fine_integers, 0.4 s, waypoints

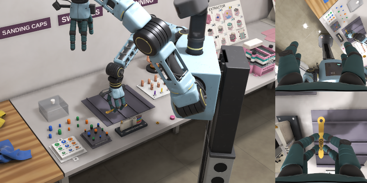R 386 -237 65, -3 0 -100, 65 -76 -2, 7, tips 19 -11 130, 19 12 130, -19 11 131, -19 -12 131. L 454 140 624, 0 0 -100, 0 -100 0, 112, tips 19 66 131, 19 -66 131, -19 -66 131, -19 66 131. Base. Camera 187 1280 1168, 5 -84 -55, -100 -8 3
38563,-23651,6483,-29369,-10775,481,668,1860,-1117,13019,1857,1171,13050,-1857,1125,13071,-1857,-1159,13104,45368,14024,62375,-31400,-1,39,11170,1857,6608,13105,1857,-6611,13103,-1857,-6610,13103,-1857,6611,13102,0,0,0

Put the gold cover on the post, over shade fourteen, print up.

32059,-17554,9197,-28688,-10579,2574,0,1867,-174,12612,1857,-227,12425,-1857,-541,12300,-1857,506,12353,45384,14086,62361,-31409,-1,14,11170,1857,6608,13105,1857,-6611,13103,-1857,-6610,13103,-1857,6611,13102,-10,2,-2
